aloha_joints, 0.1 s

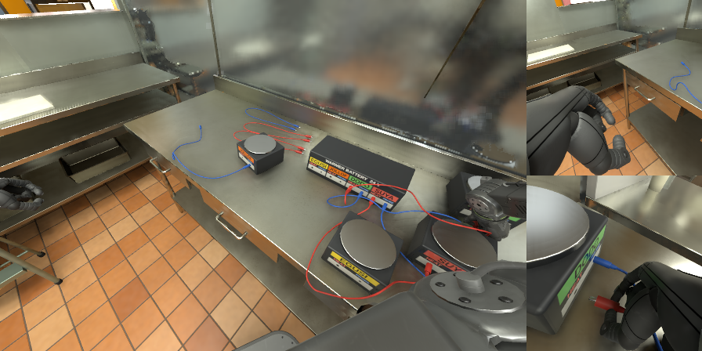R joints 39 105 -88 82 69 -52 152, 189 -758 23, 31 -22 -93, -82 -56 -14, 3, tips 14 27 90, 16 48 92, 5 38 54, -9 36 48, -18 35 44. L joints 117 79 -121 102 86 -37 57, 561 360 209, 20 -50 -84, -94 -34 -2, 8, tips 15 -25 90, 15 -54 91, 5 -36 62, -8 -34 55, -18 -33 50. Torso joints 787. Base. Head -20 45. Camera 128 -29 560, 66 -24 -71, -34 -94 0
[2.046, 1.383, -2.105, 1.788, 1.500, -0.643, 0.989, 0.10, 0.015, -0.025, 0.090, 0.015, -0.054, 0.091, 0.005, -0.036, 0.062, -0.008, -0.034, 0.055, -0.018, -0.033, 0.050, 0.685, 1.838, -1.536, 1.434, 1.204, -0.903, 2.655, 0.04, 0.014, 0.027, 0.090, 0.016, 0.048, 0.092, 0.005, 0.038, 0.054, -0.009, 0.036, 0.048, -0.018, 0.035, 0.044, 0.787, 0.000, 0.000, 0.000, -0.348, 0.784]

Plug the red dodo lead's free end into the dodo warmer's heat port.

[2.046, 1.383, -2.105, 1.788, 1.500, -0.643, 0.990, 0.10, 0.015, -0.024, 0.091, 0.015, -0.055, 0.091, 0.005, -0.037, 0.063, -0.008, -0.034, 0.055, -0.017, -0.033, 0.050, 0.685, 1.835, -1.536, 1.429, 1.198, -0.901, 2.661, 0.00, 0.015, 0.032, 0.089, 0.016, 0.042, 0.089, 0.005, 0.038, 0.054, -0.009, 0.036, 0.048, -0.018, 0.035, 0.044, 0.787, 0.000, 0.000, 0.000, -0.346, 0.784]
